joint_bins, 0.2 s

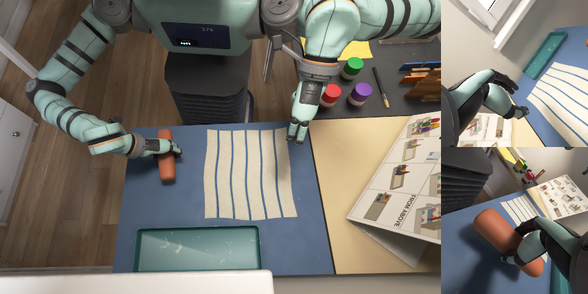R joints 78 52 -49 107 127 -87 -15, 482 -60 809, 0 0 -100, -27 96 0, 40, tips 13 13 105, 18 65 105, 4 66 106. L joints 96 100 -39 130 126 -103 88, 463 261 1015, -1 0 -100, -100 6 1, 40, tips 13 -13 104, 18 -65 105, 4 -65 105. Torso joints 104. Base. Camera 719 161 1471, -39 -9 -92, -12 99 -4

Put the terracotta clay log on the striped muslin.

141 125 122 137 102 146 175 77 128 128 128 128 128 128 128 128 128 109 140 131 126 117 161 89 126 128 128 128 128 128 128 128 128 128 128 128 128 128
